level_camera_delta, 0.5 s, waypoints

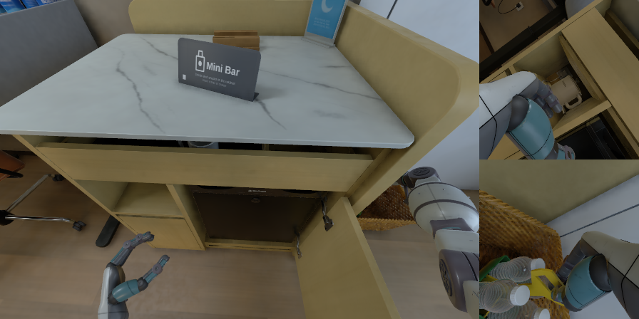R 682 792 534, 27 90 33, -78 1 63, 0, tips 21 47 153, 28 65 155, 6 65 154. L -242 547 145, 68 0 74, 74 0 -68, 66, tips 22 -14 153, 30 -101 154, 6 -101 155. Base. Head 3 49. Camera 1100, 0 75 66, 100 0 0

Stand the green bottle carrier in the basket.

R500511499t507529488i501479491m501491495 L500500500500500500501t500500500i500499500m500500500 B500500500
